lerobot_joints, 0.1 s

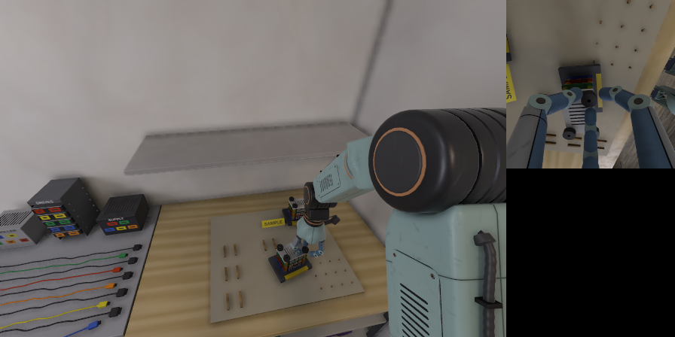R joints 7 22 117 1 35 -167, 428 -52 119, 1 0 -100, -94 35 -1, 28, tips 0 -22 147, 19 11 147, -19 11 146. Torso joints 313. Base. Camera 56 195 734, 81 -14 -56, -17 -99 0
{"j1.pos": 6.8, "j2.pos": 22.3, "j3.pos": 116.8, "j4.pos": 0.7, "j5.pos": 35.5, "j6.pos": -166.8, "grip.pos": 20, "thumb_x.pos": 0.0, "thumb_y.pos": -22.0, "thumb_z.pos": 147.0, "index_x.pos": 19.1, "index_y.pos": 10.9, "index_z.pos": 146.8, "middle_x.pos": -19.4, "middle_y.pos": 11.1, "middle_z.pos": 146.5, "t1.pos": 313.2, "forward.pos": 0.0, "left.pos": 0.0, "turn_left.pos": 0.0}

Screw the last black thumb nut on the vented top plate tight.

{"j1.pos": 6.9, "j2.pos": 22.2, "j3.pos": 116.9, "j4.pos": 1.0, "j5.pos": 35.4, "j6.pos": -167.1, "grip.pos": 20, "thumb_x.pos": 0.0, "thumb_y.pos": -22.7, "thumb_z.pos": 146.8, "index_x.pos": 19.3, "index_y.pos": 10.9, "index_z.pos": 146.8, "middle_x.pos": -19.1, "middle_y.pos": 11.0, "middle_z.pos": 146.3, "t1.pos": 313.2, "forward.pos": -0.1, "left.pos": 0.1, "turn_left.pos": 0.0}
